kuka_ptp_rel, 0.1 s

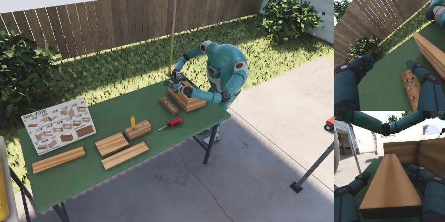R joints 22 51 -24 110 137 -52 -5, 359 -84 68, 3 100 -1, 100 -3 0, 82, tips 0 -50 146, 12 49 147, -12 49 146. L joints 81 42 -40 71 119 -56 -13, 629 -16 209, 11 -93 -35, -74 16 -65, 74, tips 0 47 147, 12 -45 148, -12 -45 148. Torso joints 423. Base. Camera 1525 1253 1359, -42 -60 -68, -84 53 5

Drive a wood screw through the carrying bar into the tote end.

R: GRIP(82.0)
L: GRIP(125.8)
L: SET_thumb({thumb_x 0.0, thumb_y 2.0, thumb_z -0.9})
L: SET_index({index_x 0.0, index_y -2.8, index_z -0.9})
L: SET_middle({middle_x 0.0, middle_y -2.7, middle_z -0.9})
